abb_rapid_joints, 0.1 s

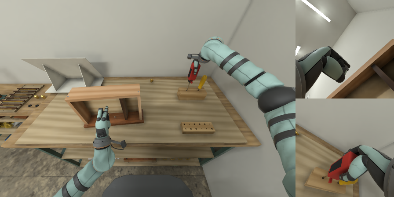R joints 75 50 -49 68 77 -85 73, 680 -280 246, 6 6 -100, 96 -28 4, 35, tips -1 15 103, 20 60 105, 4 64 106. L joints -5 29 -37 128 -100 -62 126, 385 175 242, 99 9 8, 8 1 -100, 0, tips 18 -37 68, 15 -40 105, 5 -37 63. Torso joints 296. Base. Head 0 42. Camera 115 -1 586, 69 0 -72, 0 -100 0
T_ROB_R: MoveAbsJ [75.1,50.2,-49.0,67.6,77.3,-85.1,72.9], vmax, fine, tool0;
T_ROB_R: g_MoveTo 34.6;
T_ROB_R: Set_thumb [-1.2,14.9,102.7];
T_ROB_R: Set_index [19.7,60.1,104.6];
T_ROB_R: Set_middle [4.2,64.2,105.7];
T_ROB_L: MoveAbsJ [-4.8,28.6,-37.2,127.6,-100.0,-62.3,125.8], vmax, fine, tool0;
T_ROB_L: g_MoveTo 0.0;
T_ROB_L: Set_thumb [18.0,-37.3,67.5];
T_ROB_L: Set_index [14.8,-40.2,104.7];
T_ROB_L: Set_middle [4.9,-36.9,62.6];
Set_torso [296.0];
Set_base [0.0,0.0,0.0];
Set_head [-0.1,42.0];

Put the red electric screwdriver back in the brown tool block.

T_ROB_R: MoveAbsJ [73.3,49.1,-49.5,66.3,75.3,-82.3,71.9], vmax, fine, tool0;
T_ROB_R: g_MoveTo 18.6;
T_ROB_R: Set_thumb [4.2,37.7,97.8];
T_ROB_R: Set_index [18.0,51.3,102.7];
T_ROB_R: Set_middle [3.2,51.9,101.7];
T_ROB_L: MoveAbsJ [-4.5,28.4,-37.1,127.2,-99.8,-62.1,125.7], vmax, fine, tool0;
T_ROB_L: Set_thumb [18.3,-37.3,67.2];
T_ROB_L: Set_index [14.8,-40.0,104.8];
T_ROB_L: Set_middle [4.7,-36.6,62.8];
Set_base [0.0,-0.1,0.0];
